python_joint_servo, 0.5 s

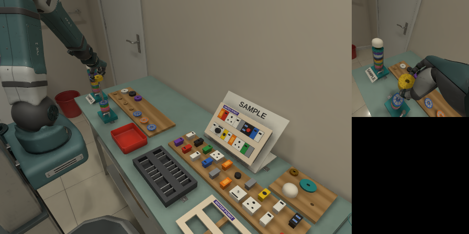R joints -41 14 128 -5 35, 426 355 253, -9 38 -92, 97 23 0, 29, tips 15 17 124, 15 76 125, 6 45 63. Torso joints 691. Base. Camera -14 -659 718, 58 58 -58, 70 -71 -1
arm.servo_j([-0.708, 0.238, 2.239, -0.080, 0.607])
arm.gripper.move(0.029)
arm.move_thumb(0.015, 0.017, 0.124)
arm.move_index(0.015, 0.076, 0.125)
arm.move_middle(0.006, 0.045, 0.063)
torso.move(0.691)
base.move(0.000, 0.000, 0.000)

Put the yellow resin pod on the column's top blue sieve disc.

arm.servo_j([-0.711, 0.279, 2.248, -0.129, 0.610])
arm.gripper.move(0.014)
arm.move_thumb(0.015, 0.025, 0.123)
arm.move_index(0.016, 0.068, 0.124)
arm.move_middle(0.006, 0.045, 0.062)
